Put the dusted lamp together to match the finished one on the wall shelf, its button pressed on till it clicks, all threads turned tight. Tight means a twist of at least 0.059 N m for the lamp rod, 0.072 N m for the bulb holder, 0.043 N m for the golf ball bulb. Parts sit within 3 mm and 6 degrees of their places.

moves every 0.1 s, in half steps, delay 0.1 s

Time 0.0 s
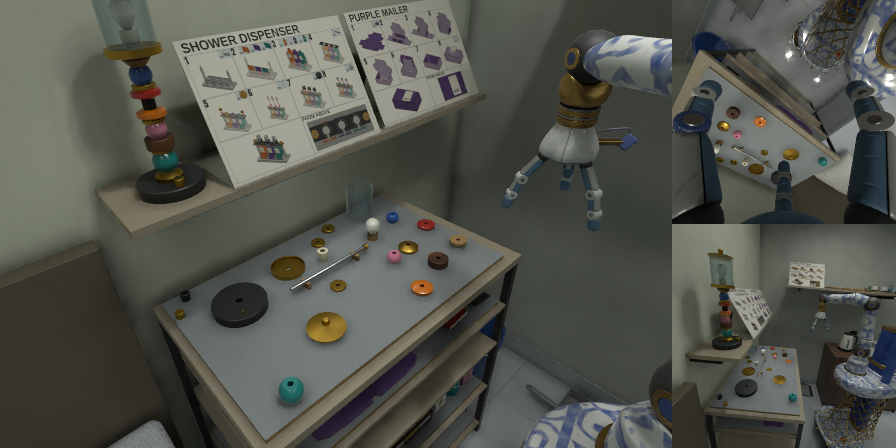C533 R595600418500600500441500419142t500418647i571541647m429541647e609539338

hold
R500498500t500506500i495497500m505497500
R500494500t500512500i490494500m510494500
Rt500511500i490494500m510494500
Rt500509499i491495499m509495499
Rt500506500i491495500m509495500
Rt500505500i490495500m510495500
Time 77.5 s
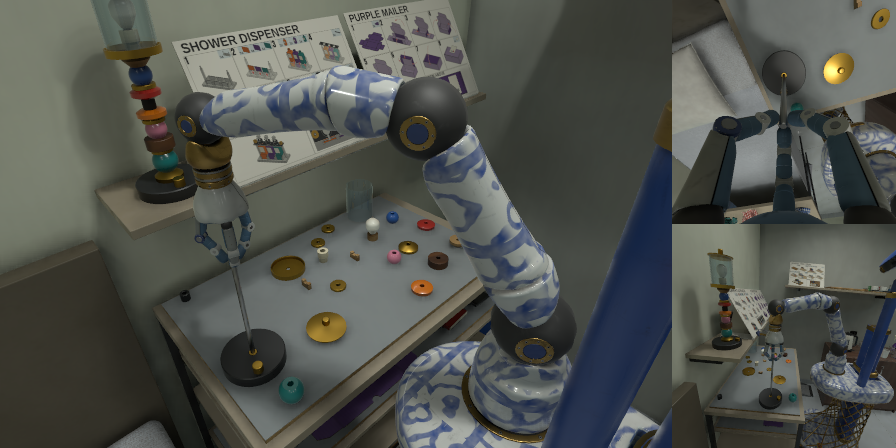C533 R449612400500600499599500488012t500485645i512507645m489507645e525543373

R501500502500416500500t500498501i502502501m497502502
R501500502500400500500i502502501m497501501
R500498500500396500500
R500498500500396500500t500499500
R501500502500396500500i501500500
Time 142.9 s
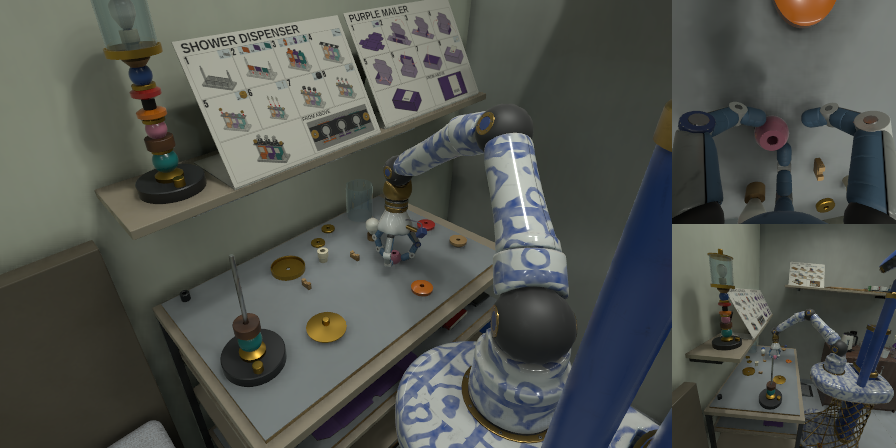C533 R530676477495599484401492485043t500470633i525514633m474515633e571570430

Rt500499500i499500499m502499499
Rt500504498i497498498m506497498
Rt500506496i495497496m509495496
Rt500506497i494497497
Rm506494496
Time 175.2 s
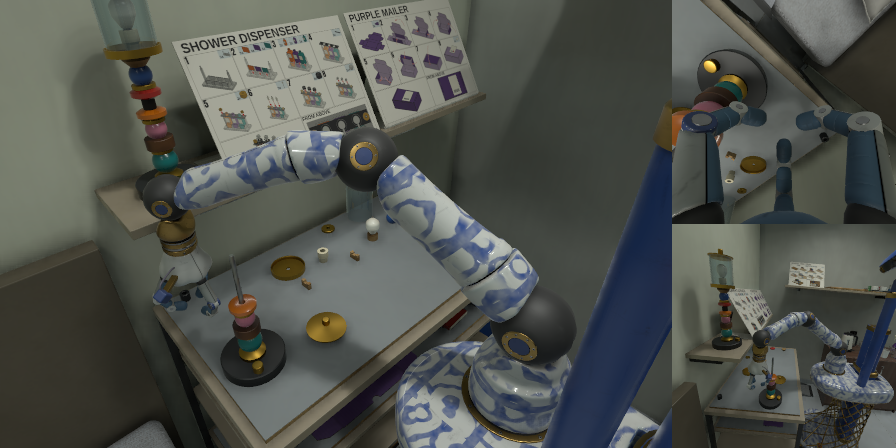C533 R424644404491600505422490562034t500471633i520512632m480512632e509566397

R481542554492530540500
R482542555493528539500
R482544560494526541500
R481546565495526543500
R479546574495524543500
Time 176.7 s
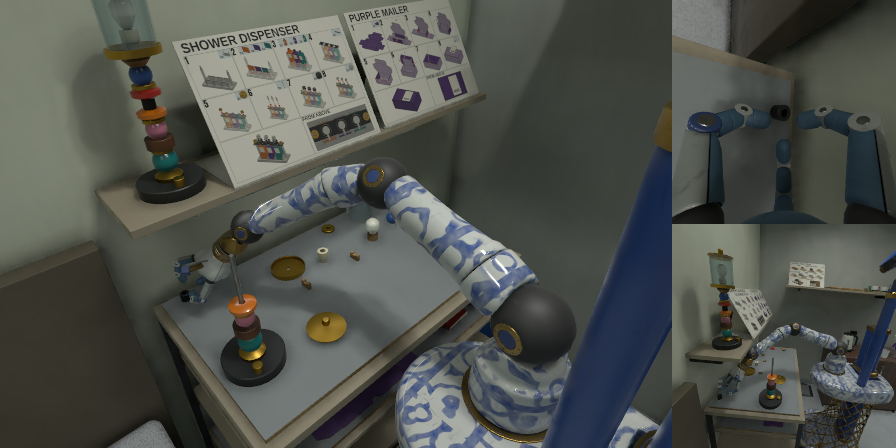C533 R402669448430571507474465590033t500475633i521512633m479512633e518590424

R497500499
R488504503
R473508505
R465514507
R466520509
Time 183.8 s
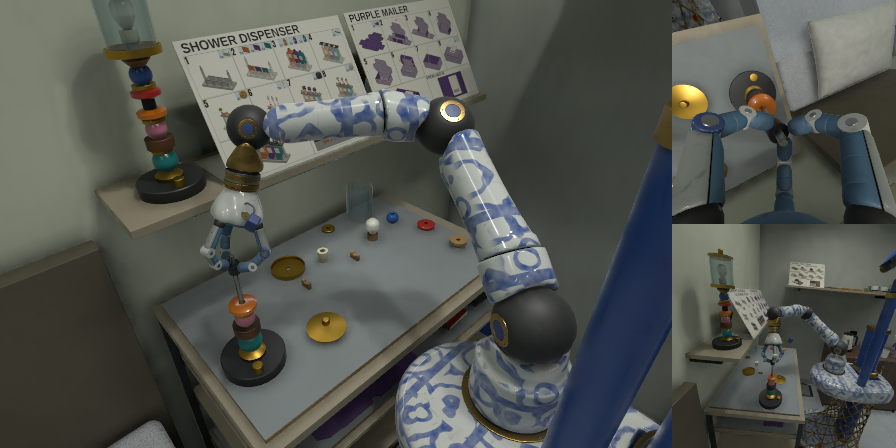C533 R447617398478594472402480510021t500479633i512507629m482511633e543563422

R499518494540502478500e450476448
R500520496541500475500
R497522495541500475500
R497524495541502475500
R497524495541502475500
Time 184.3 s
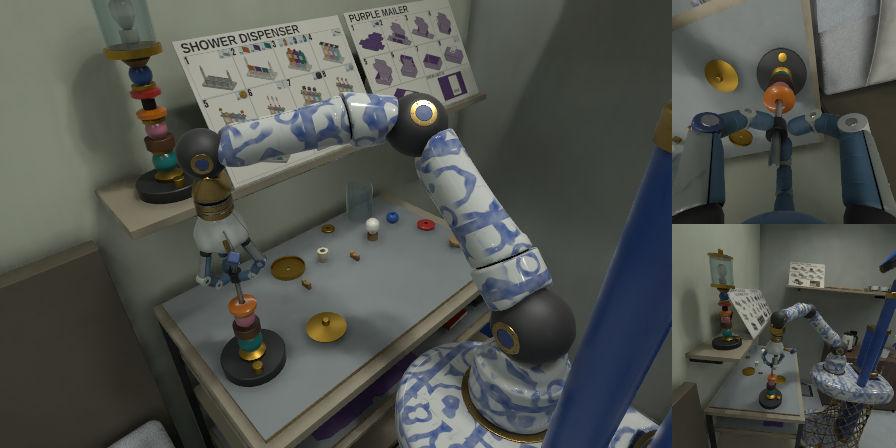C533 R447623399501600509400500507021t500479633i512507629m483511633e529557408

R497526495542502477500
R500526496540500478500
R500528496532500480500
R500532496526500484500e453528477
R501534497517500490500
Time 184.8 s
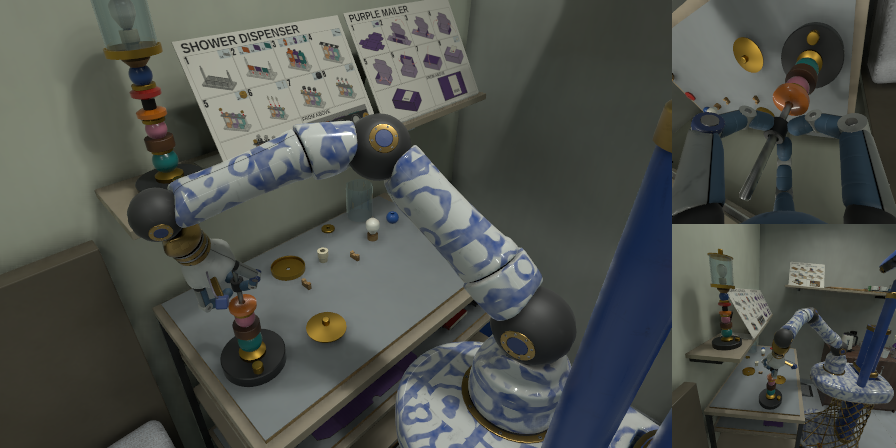C533 R447630399521588542402517511021t500479633i512507629m482511633e513560395

R501532497t500503498m504495497
R501520497t500501499m501498499
Rt500499500m499500500
Rt500499500i501501500m499501500
Rt500498500i502501500m498501500
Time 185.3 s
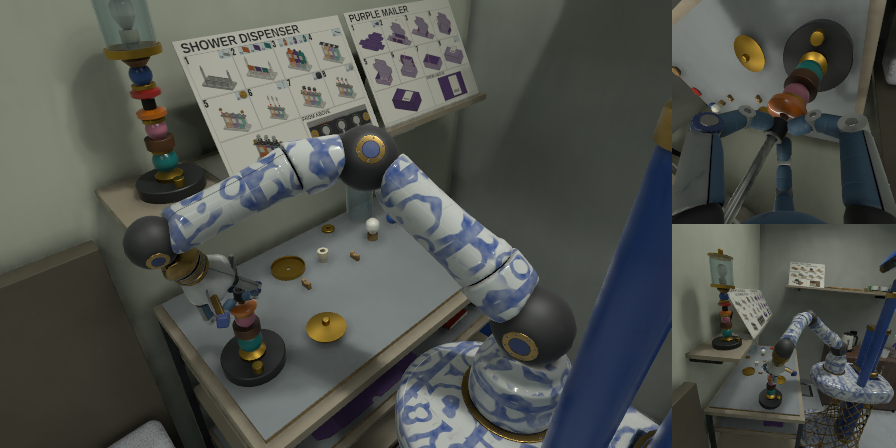C533 R447635399523585546403520512022t500478633i512507629m482511633e509564394

Rt500497500i503502500m498501500
Rt500494500i507504501m495503500
Rt500496500i508505502m496502500
Ri507504503
Ri505503502
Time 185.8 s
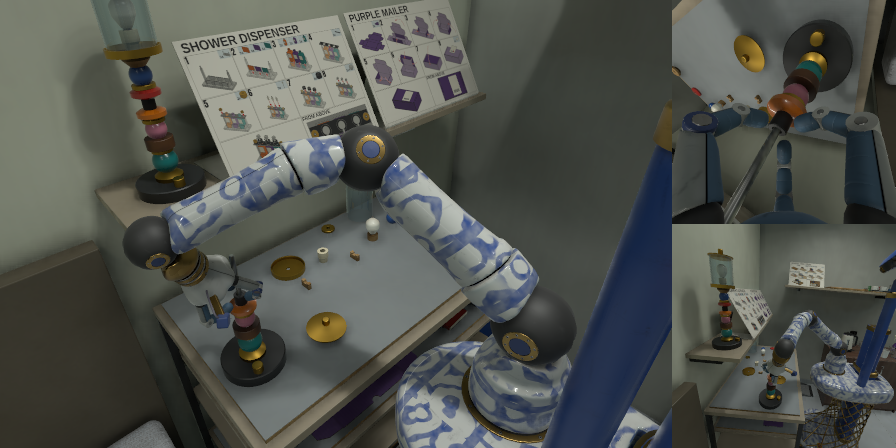C533 R447635399523585546403520512035t500473633i519511631m477514633e509564394

hold
hold
hold
Rt500501499
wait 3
R494490490t500495501i505503501m496502500
R485478479t500491505i510506507m491505506
R478464467t500487511i513507512m489506510
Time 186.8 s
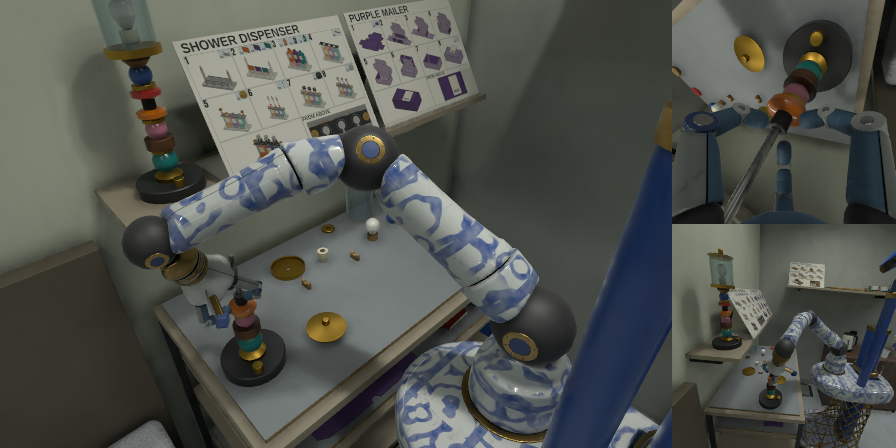C533 R447634398523586546403520512040t500472632i524514632m476514633e508564394

R474452462500502500500m491505510
R481454476498506501500
R493462500497512502500t500497503e499492482
R510476536493522504500t500499500e516486507
R527486568491532508500t500500499e531486535
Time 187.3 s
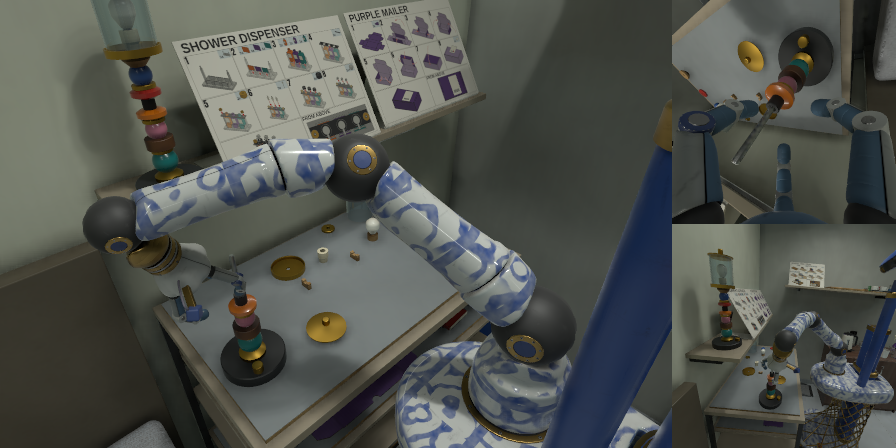C533 R442623392525587544403520516067t500459644i537521644m464521644e505564387

R543494593488540512500t500500499e548484555
R554496608487544513500e559480562
R564500609488544514500t500499501e570478561
R569504606489540516500e578476556
R575508600492536517500e582476546
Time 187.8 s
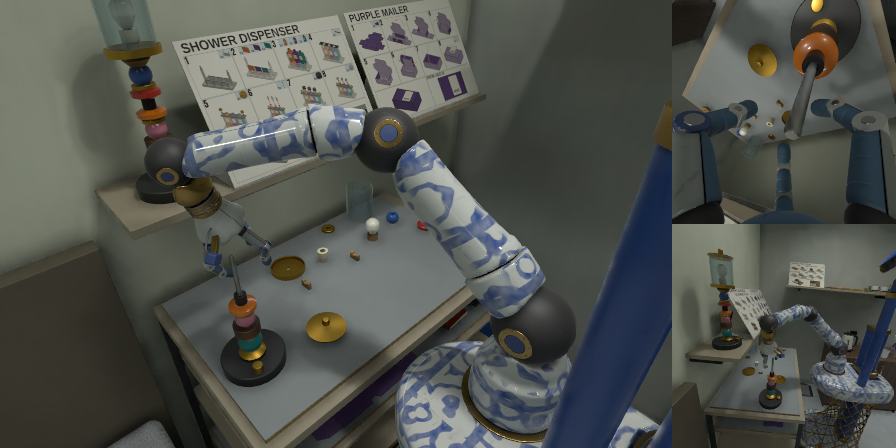C533 R454622416527593524414513549068t500458644i537521644m464521645e519559400

R577514596492536517500e584476538
R582520593493534516500e582480532
R584524589496530516500e581482526
R587528585498530515500e578486521
R588530583497530514500e570492519
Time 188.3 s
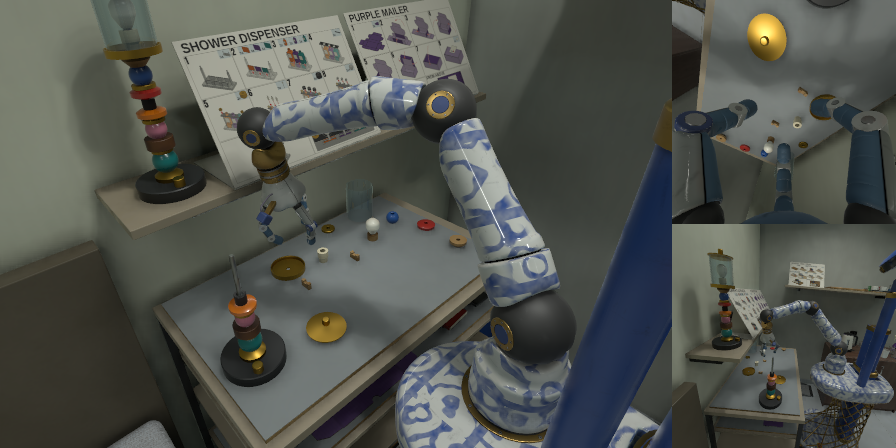C533 R476627442517598510433504574068t500458644i537521644m464521645e542553410

R585534582498530513500e564498517
R586538581499530514500
R587542578498530513500
R587542578500532512500
R585542579503532512500e553518522
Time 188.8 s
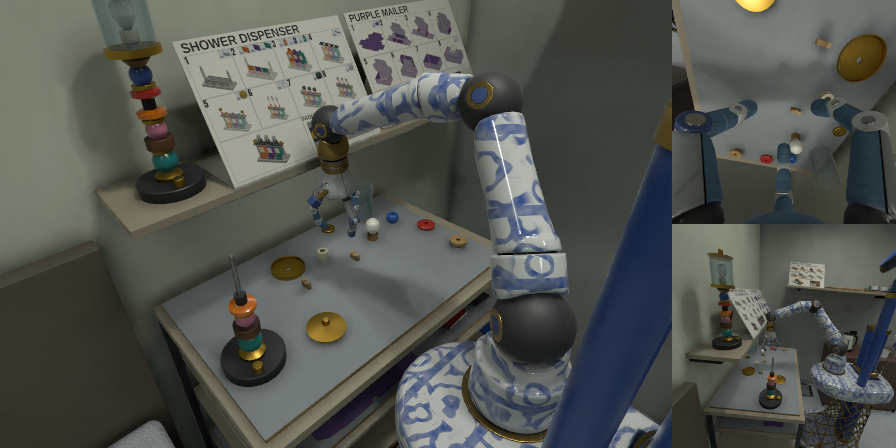C533 R500637464506600504458499591068t500458644i537521644m464521645e559552415

R584542577503532512500e552524524
R585542579503532512500e548526525
R585542579503530512500e544530527
R585540582503530512500e543534528
R583540583505532511500e540538527
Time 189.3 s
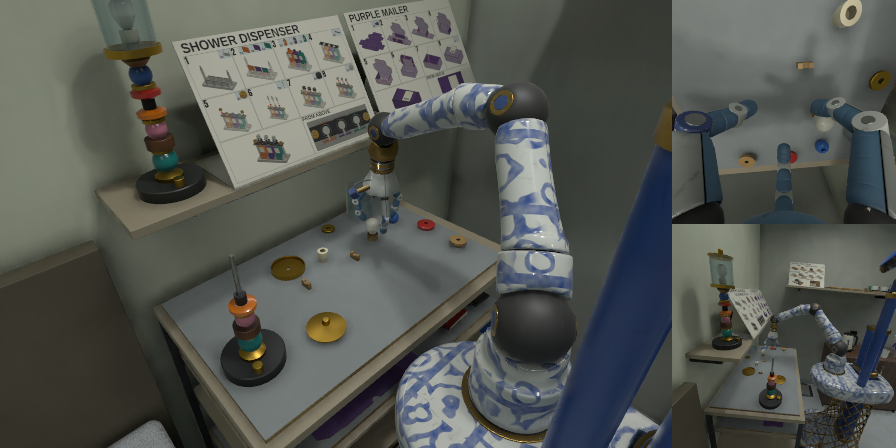C533 R523649486496600505488494599068t500458644i537521644m464521645e573559422

R583540583507532512500e539542526
R580540582507532512500e537548527
R580540582507532512500e534552526
R579540581509532511500e530554526
R571536571510528508500e524550520
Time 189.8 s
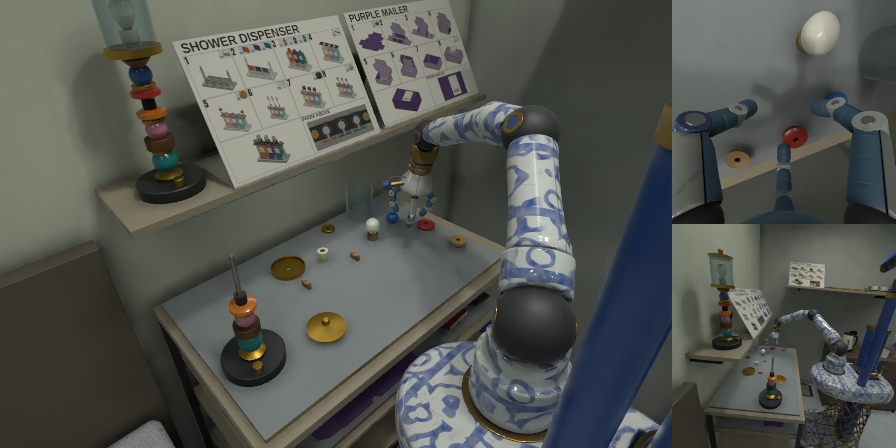C533 R546660509486598512519491598068t500458644i537521644m464521645e584573430

R557530559509522506500
R531526540505514504500
R507522524503506501500
R497514511
hold
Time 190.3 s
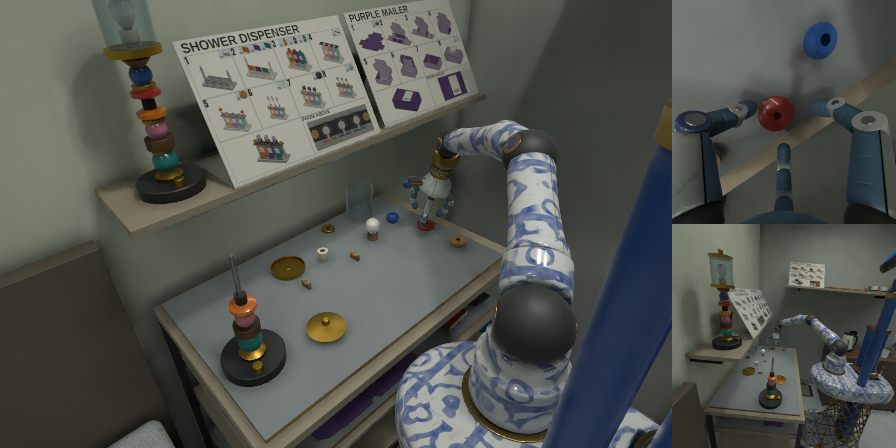C533 R559669523484597519537488592068t500458644i537521644m464521645e587585435

hold
hold
hold
hold
R492506507
R487516513
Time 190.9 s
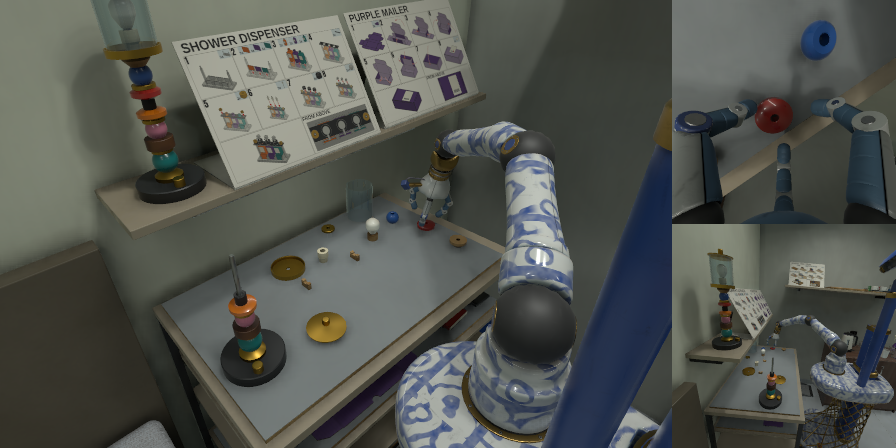C533 R559669524484597519537488592068t500458644i537521644m464521645e586585436

R492522510
R498524504t500502498i498499498m501499498
R500516500t500503499i495498499m504498499
R500508500t500502498i498499498m501499498
R500504500t500501500i498499500m502499500
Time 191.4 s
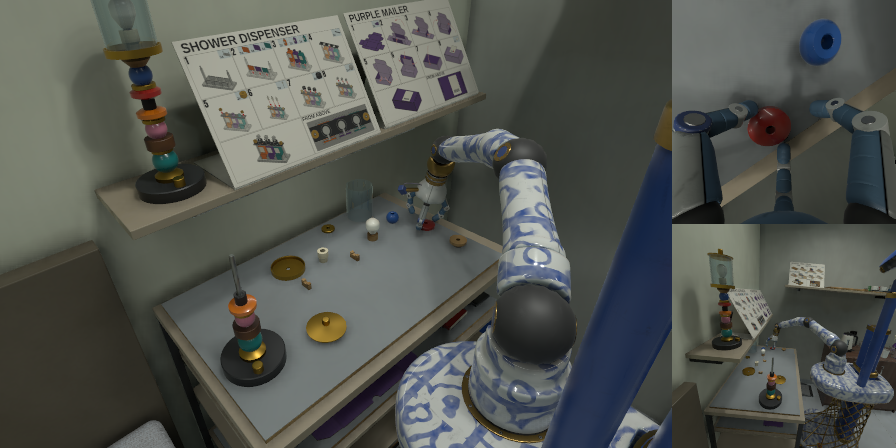C533 R557675526484597519537488592064t500460643i535520643m465520643e584590438

R500506500t500504499i495497499m505497499
R500506500t500502496i499499496m502499496
R500506500t500501499i500500499m501500499
Rt500503500i498498500m504497500
Rt500507501i493496500m507495500
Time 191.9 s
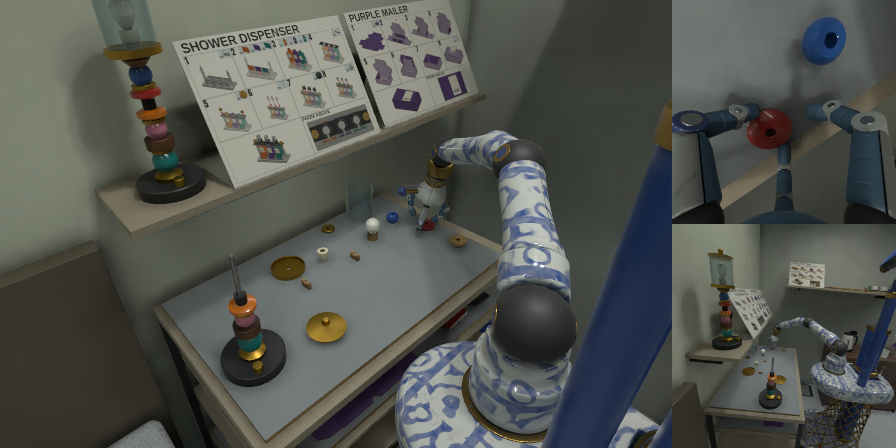C533 R557676526484597519537488592059t500462641i531518640m468519641e584590438

Rm507494499
Rt500507497i495497497m507494496
hold
hold
R497486495
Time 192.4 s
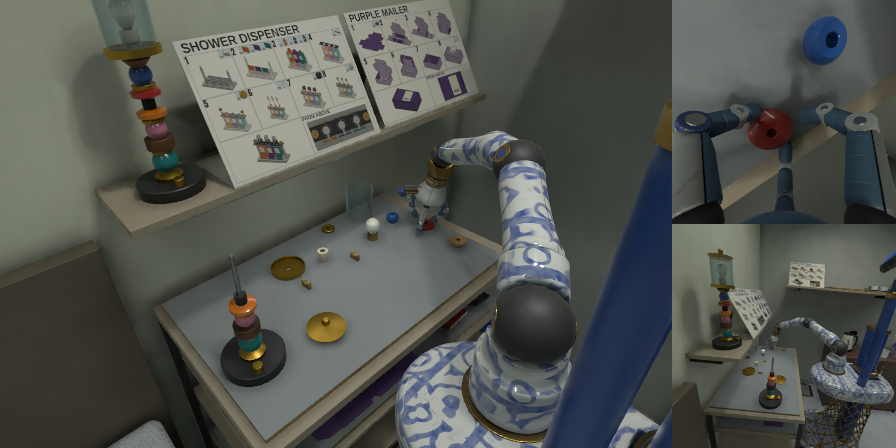C533 R557676526484597519537488592051t500463641i524514639m470520641e584590438

R493472485
R475464466501494502500m505492498
R453460446500490500500
R437452431500486500500e500430465
R426448421498484501500e498430462
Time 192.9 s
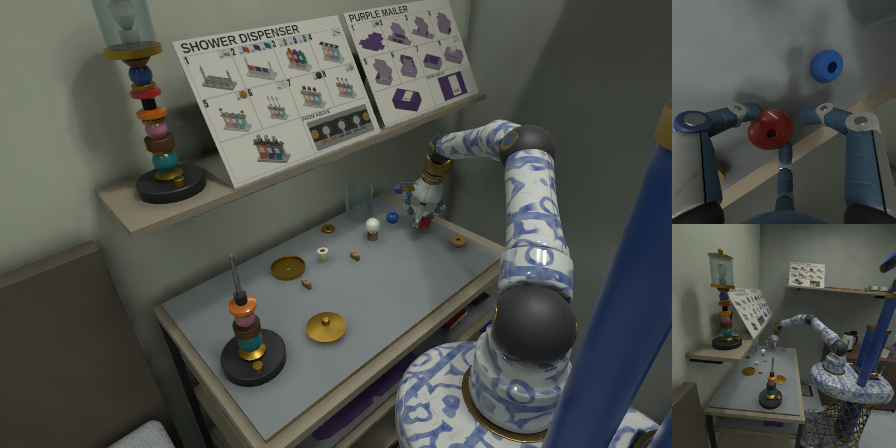C533 R551669519483597520533487593050t500463641i524513638m470520641e585580434

R424446417498484501500e488432461
R420446415497484499500e482436459
R422446414497484499500m504491498
R422446414498482501500
R421446417498482501500
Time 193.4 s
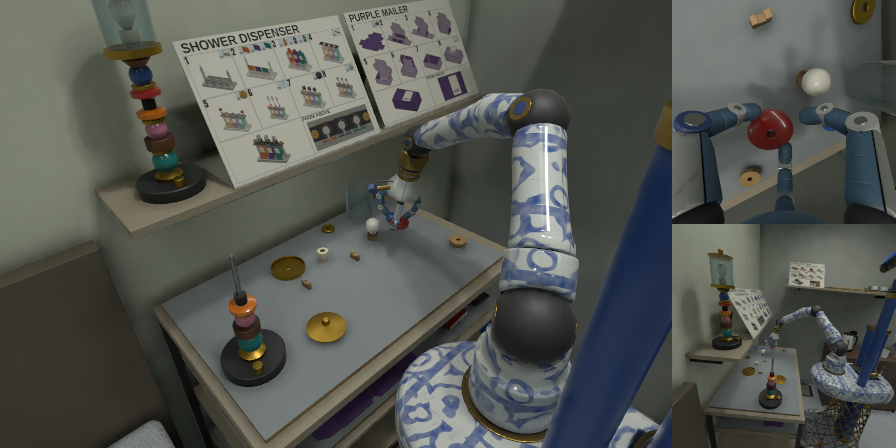C533 R530655496481597517519486597051t500463641i524513638m470519641e581561422

R420446415497484499500
R420446415497484499500e476462461
R420446415498482501500
R423446416498482501500
R421446417497484499500
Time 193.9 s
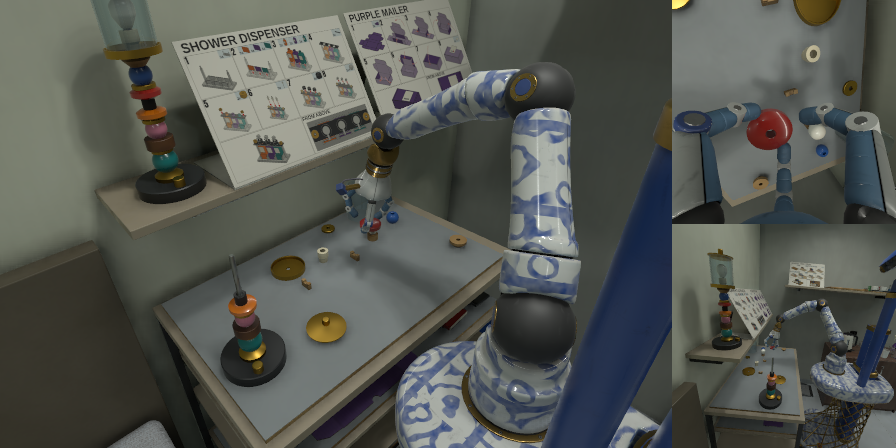C533 R509640473479597514503486599051t500463641i524513638m469518641e574548409

R421446417497484499500
R420446415498482501500e477482470
R420444415498482501500
R421446417498484501500
R420446415498484501500
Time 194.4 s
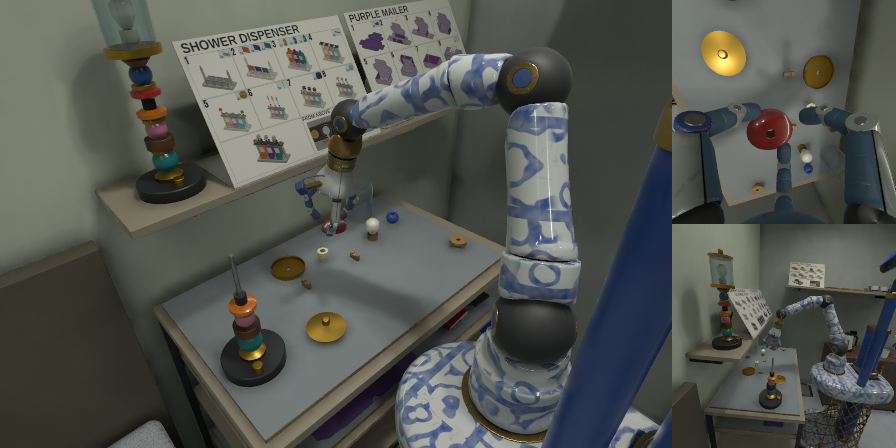C533 R487626449477597510488487598051t500463641i524513638m469518641e566541399

R421446417498484501500
R424446417498484501500e468500494
R423448416498484501500e465504500
R423448416498484501500e459506502
R425448419500484500500
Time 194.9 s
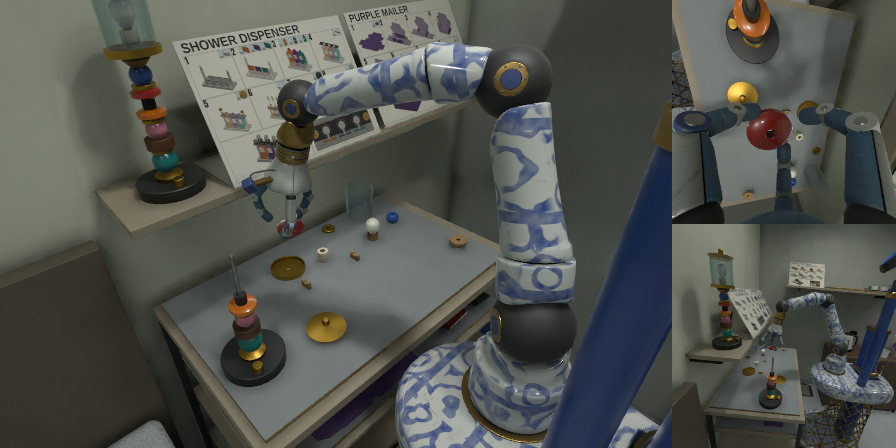C533 R466611426476597506473487595051t500463641i524513638m469518641e557540395

R434456430500486500500
R446466442498488501500
R467486464498492501500
R484504482
R493506492
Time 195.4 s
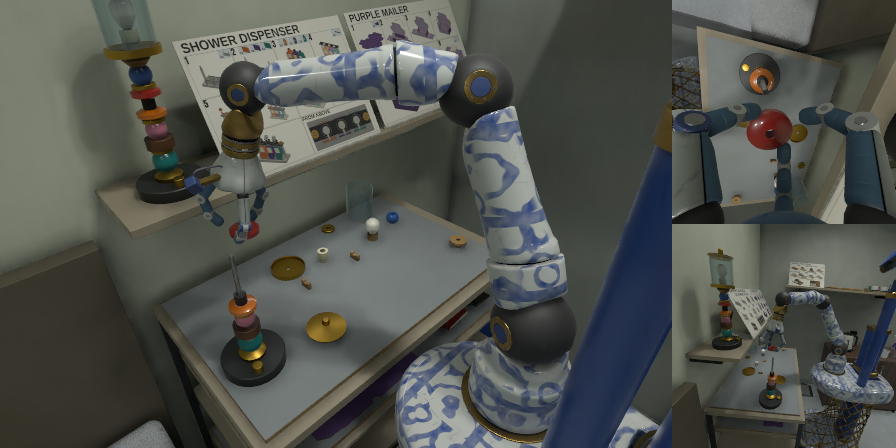C533 R449601409476597503462488592051t500463641i524513638m469518641e545542395

hold
hold
hold
R494502490502498499500
R486506481501498497500
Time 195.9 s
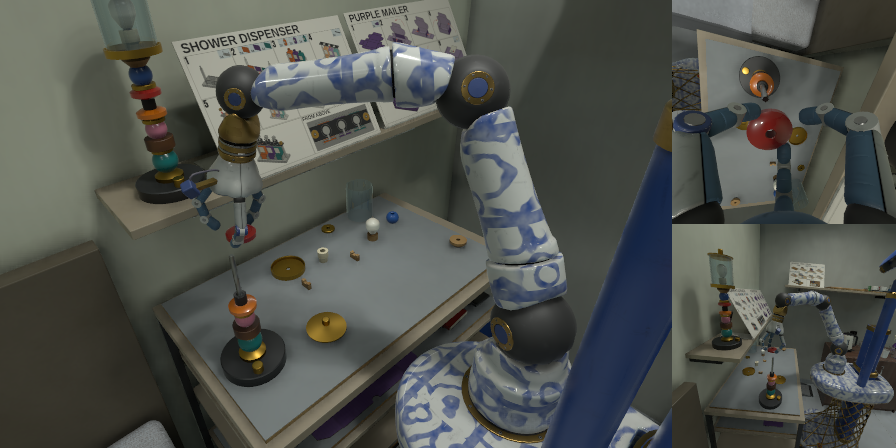C533 R448602407475597503461488591051t500463641i524513638m469518641e545542395

R482508474500500496500
R482510474502502496500
R489514481
R497518490
R501518497499498498500
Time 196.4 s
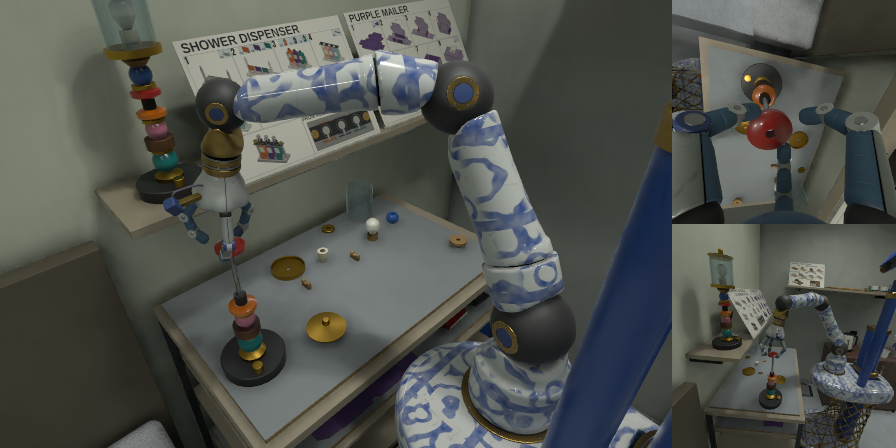C533 R444606402478598504461488591051t500463641i524513638m469518641e539543394

R499516498
R499520498
R500526500e502504511
R501540502e499506514
R501554502e497506511
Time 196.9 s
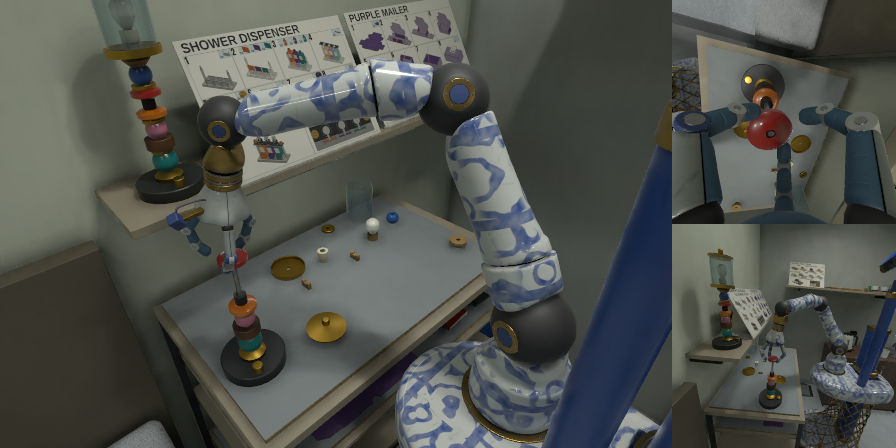C533 R444612401479598503460488591051t500463641i524513638m469518641e539544396

R500564500e495510510
R500564500e491510512
R500550500e493508511
R502534499t500505498m504494498
R502516499t500502500m501498500
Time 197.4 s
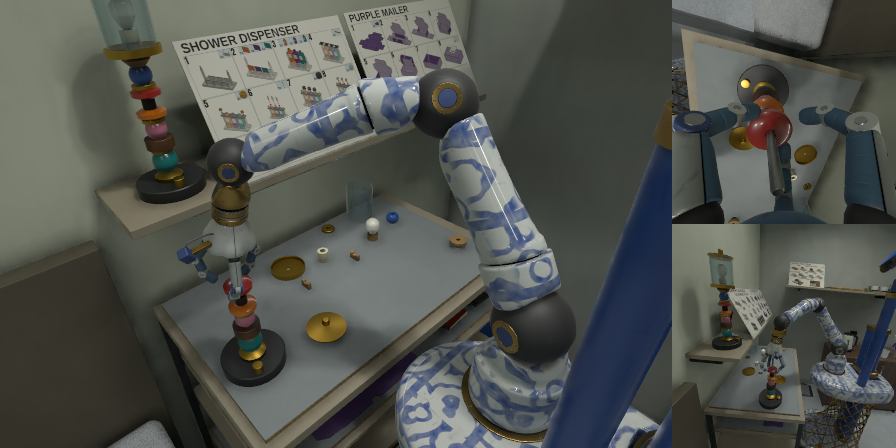C533 R444628401479598503460488591051t500463641i524513638m469518641e536547399

Rt500499501i500500501m500500501
R501500502i501501502m499500502
Rt500498502i502501503m499501502
Rt500498503i502501504m498501503
Rt500498503m499501503
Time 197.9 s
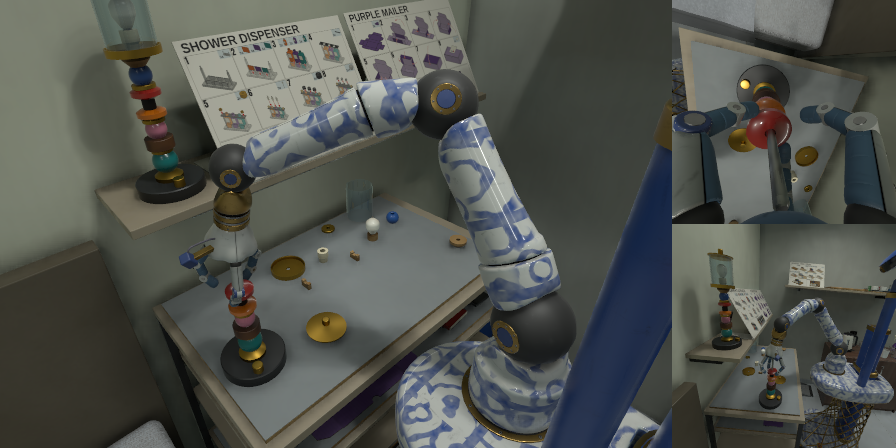C533 R444630401479598503460488591056t500460643i525515641m466520643e536547400

Rt500498503i502501503m500500501
Rt500499500i506503501m500500499
Ri507504501m499500499
Ri507504501
Rm498501500
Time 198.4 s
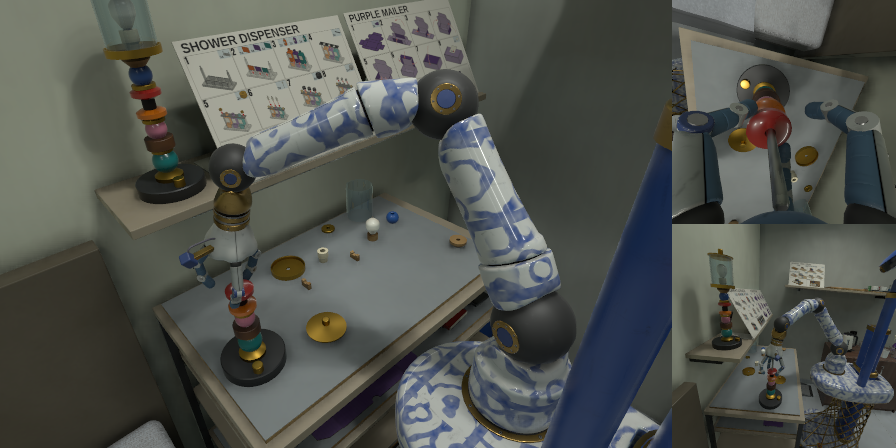C533 R444629401479598503460488591063t500458645i532518644m465520645e536547400

Ri503502500
R498498501t500502497i500500497m501499497
R488490500t500504494i498499494m504498494
R477480500t500504494i497499494m504498494
R463464504t500505494i497498494m504498494
R452454506500502500500i497498496
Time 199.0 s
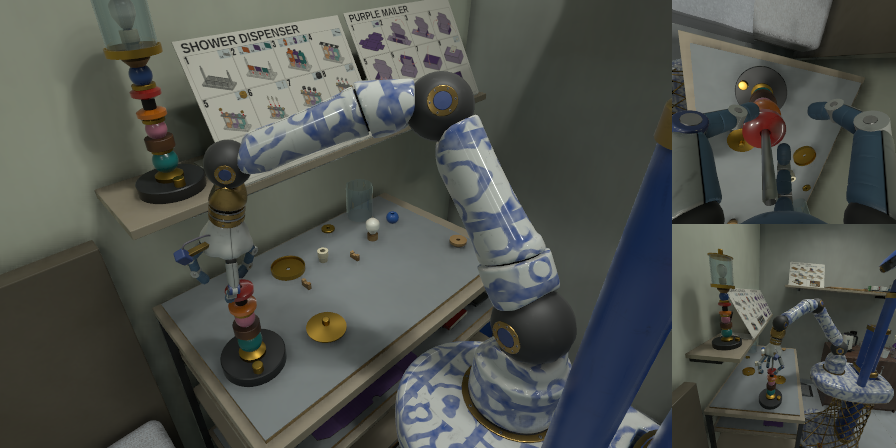C533 R442627401479598503460488591059t500462640i532519639m468518639e534548400

R453466507501504502500i498499497
R462488514503508501500t500501501i498499499m502499499
R475522524504516500500t500501502i495497498m505497498
R485554537505524501500t500500499i500501500m500500499
R496574556506536506500t500500498i501501500e492516514
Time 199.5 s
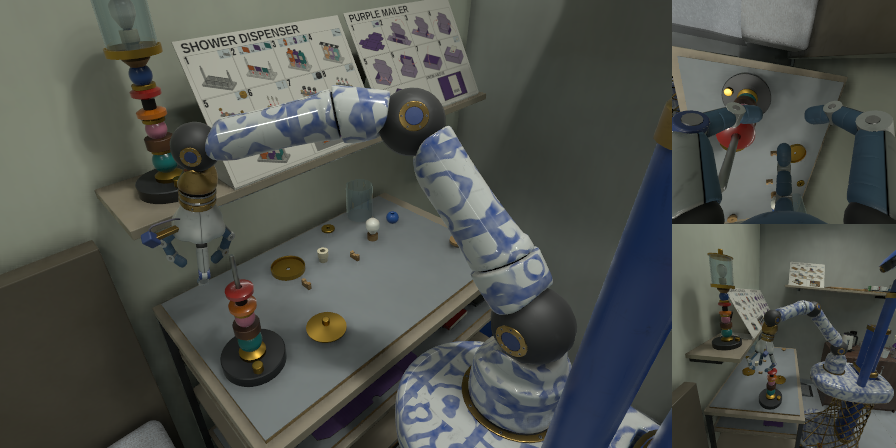C533 R431623405480598506467488594050t500466637i528516635m472516635e525554399

R507580573509544511500e502510515
R523570589511548514500
R538556597512548516500i501500500
R550544601512544516500
R555534602512538516500
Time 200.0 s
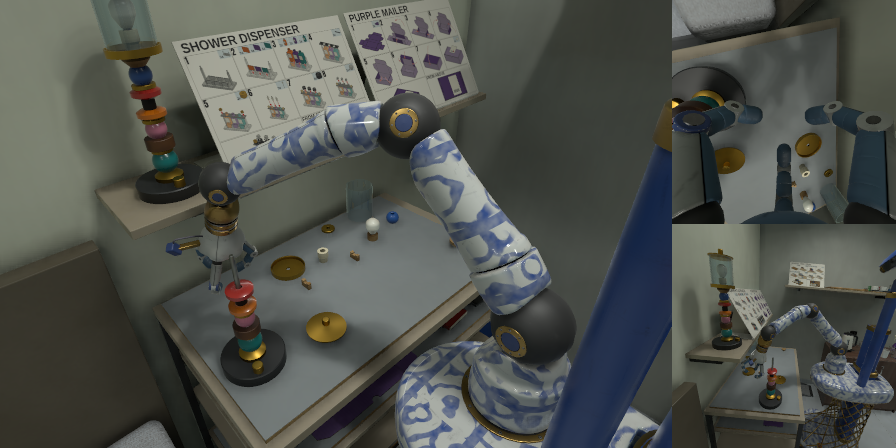C533 R434642427477595523508479597052t500466635i529517635m471517635e525555402

R559530602511532514500e527490509
R562528603510528513500e525496515
R564528602509526511500e521500515
R563528600508522509500
R563528600508520509500
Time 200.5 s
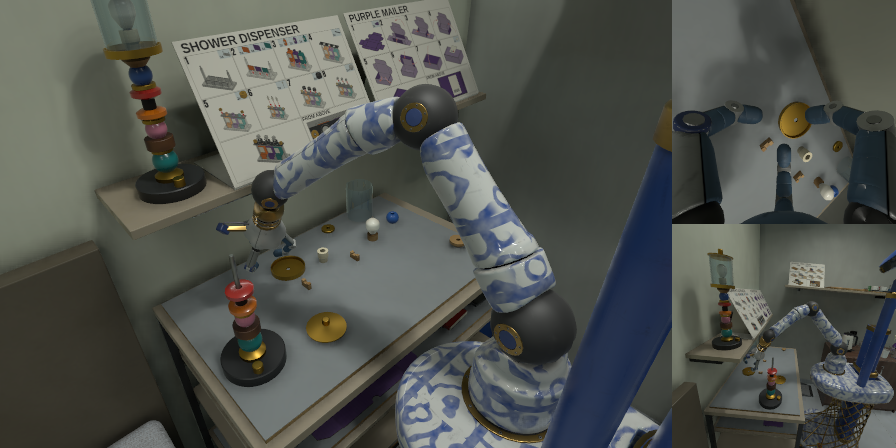C533 R451651455475589539540473588052t500466635i529517635m471517635e532554405

R565528599510520508500
R564528597510520508500
R562528598511520510500e500518523
R560532599512522509500e491524524
R557534599511524507500e480532521
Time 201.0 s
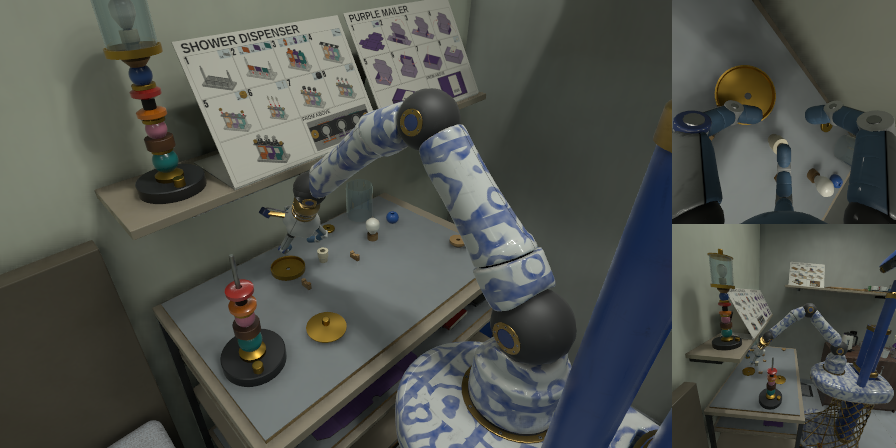C533 R468659483476583550558471576052t500466635i529517635m471517635e534557411

R556534600510528505500e475540524
R554534601510528505500e478548530
R544530592509526504500
R532524579505522501500
R516518558503514501500
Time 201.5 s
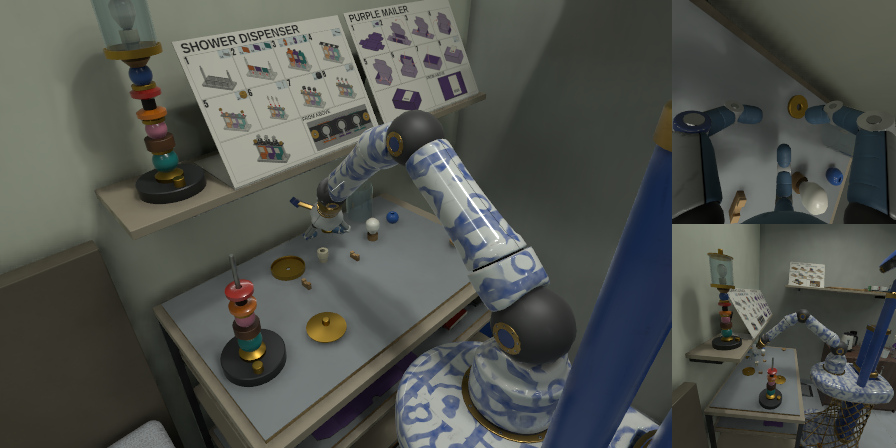C533 R484668510486578561576469557052t500466635i529517635m471517635e530569420

R504514537
R497506518
hold
hold
hold
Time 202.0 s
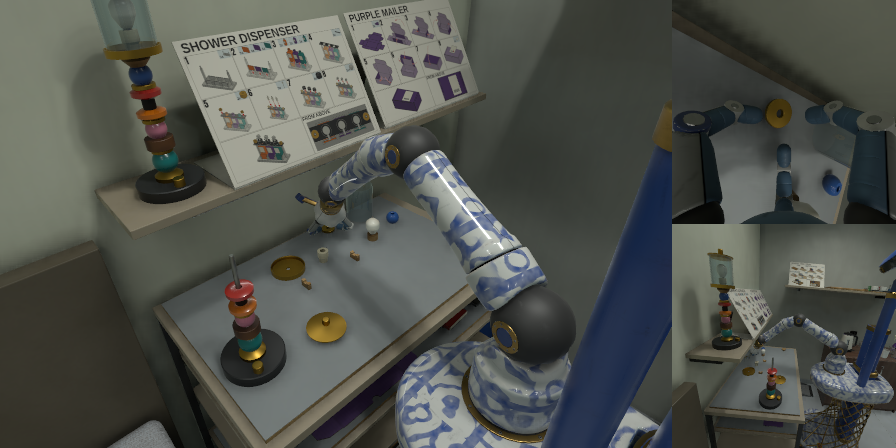C533 R486672520490577563580468552052t500466635i529517635m471517635e531576426

hold
R499502510
R496506521
R496510528
R497512530
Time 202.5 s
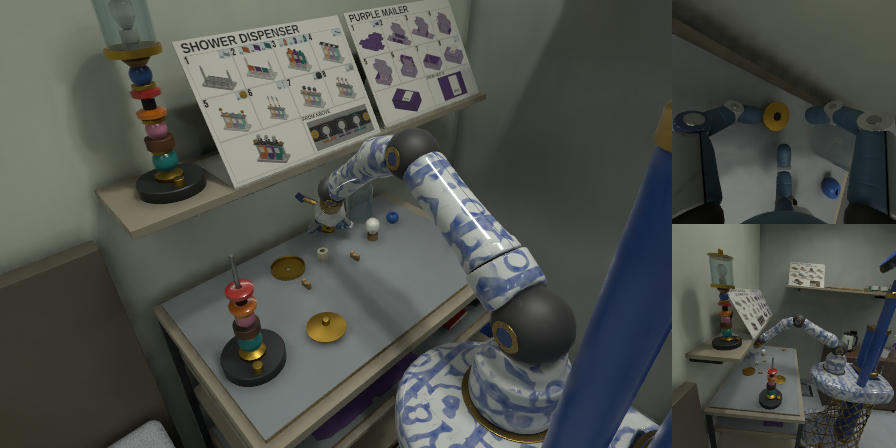C533 R485672522490577563579468552052t500466635i529517635m471517635e531579427

R499516522
R499518510t500502498i499499498m501499498
R499512503t500503499i497498499m503498499
R500508500t500502498i498499498m502499498
R500504500t500501500i498499499m502499499
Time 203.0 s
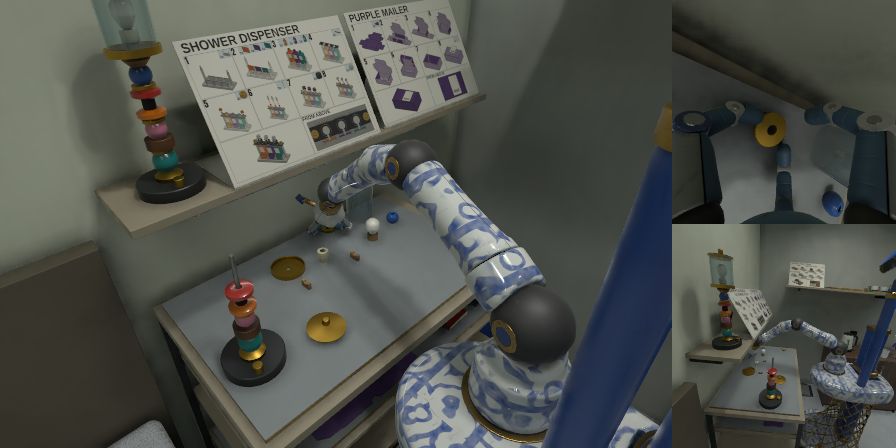C533 R485676526490577563580468552049t500467634i528516634m472516634e531585430

R499502498t500502499i496498498m504498498
Rt500506497i493496496m507496496
R500500500i493496496
Rt500500499i503502501m499500500
Ri501501502m501497500
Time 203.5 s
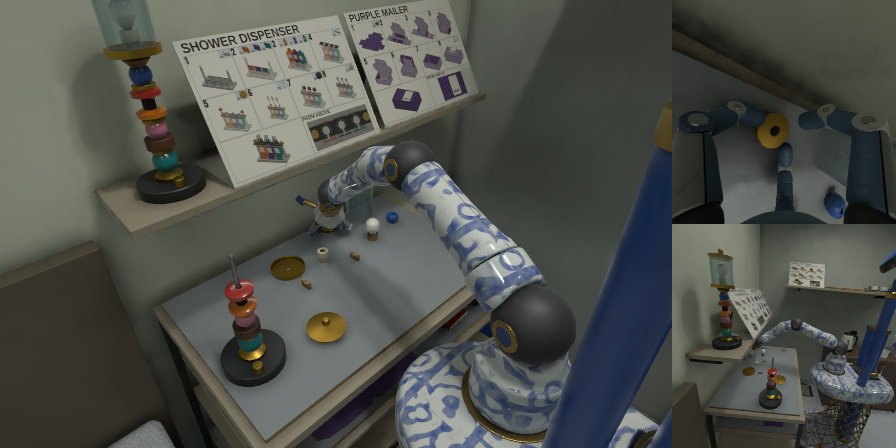C533 R485677526490577563579468552041t500469633i521512630m475517632e531585430

R500500500t500502500i498499501m504495499
Rt500505499i493496498m507494497
Ri494497497
Rt500506497i496498498m507494496
Rm507493496
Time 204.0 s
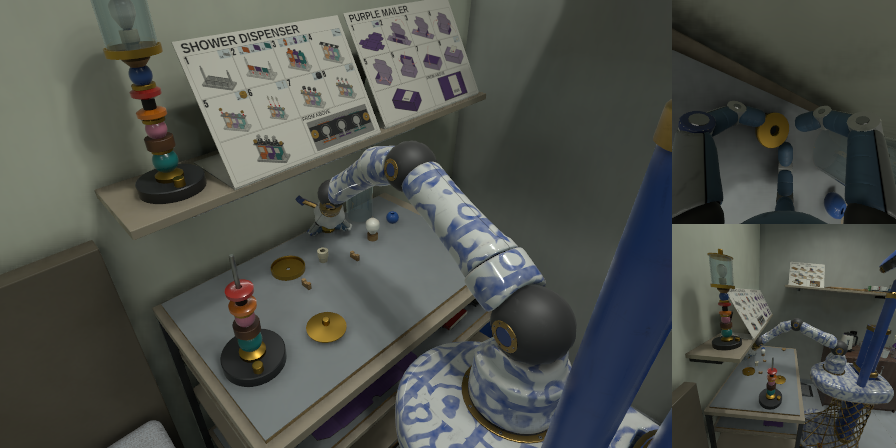C533 R485677526490577563579468552038t500469633i518511630m476517633e531585430

hold
hold
hold
hold
R502488492t500505498m506491496
